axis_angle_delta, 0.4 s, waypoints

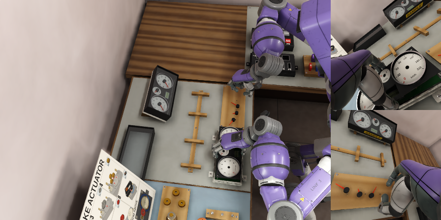R 427 -101 845, -10 4 -99, 89 -44 -11, 11, tips 18 28 106, 18 66 108, 6 43 74, -10 41 66. L 445 151 809, 0 0 -100, -100 -4 0, 83, tips 15 1 124, 21 -98 126, 4 -97 125, -12 -95 121. Camera 472 863 1996, 17 -58 -80, -98 -20 -6

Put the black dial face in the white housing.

right position: 0.0 0.0 0.0; rotation: 0.62 -0.61 0.49 0.2; gripper: 1.2; thumb: 0.0 -0.1 0.0; index: 0.0 0.0 0.0; middle: 0.0 0.0 0.0; ring: 0.0 0.0 0.0
left position: -0.1 0.0 -0.5; rotation: 0.99 0.03 -0.16 4.0; gripper: 6.9; thumb: -0.1 -1.7 0.0; index: 0.0 0.5 0.1; middle: 0.0 0.7 0.0; ring: 0.0 0.3 0.0
